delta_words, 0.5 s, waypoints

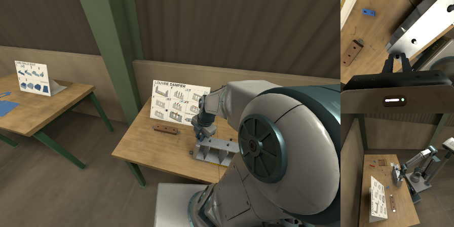R 153 502 341, 0 100 -1, 57 -1 -82, 20. Base. Camera 679, 0 69 72, 100 0 0

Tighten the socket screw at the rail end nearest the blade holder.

R up 1 ccw 65
